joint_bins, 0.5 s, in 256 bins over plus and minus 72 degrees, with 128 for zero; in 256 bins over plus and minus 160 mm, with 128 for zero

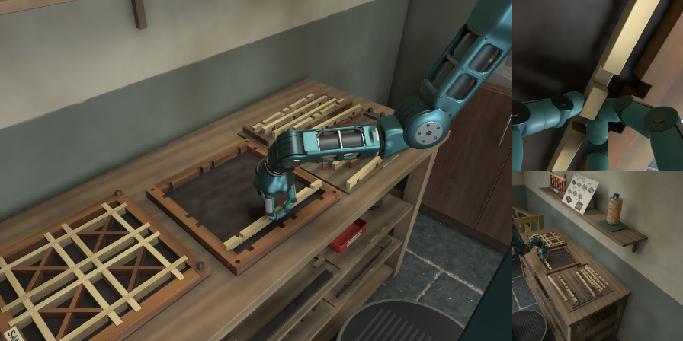R joints -46 16 69 -33 -67 -120, 402 258 44, -7 -5 -100, -99 12 6, 7, tips 0 -21 151, 6 4 150, -6 3 150. Torso joints 821. Base. Camera -88 831 745, 56 -57 -60, -72 -70 0

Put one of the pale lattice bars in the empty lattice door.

128 129 121 126 134 132 0 128 128 128 128 128 129 128 128 128 128 128 128 128
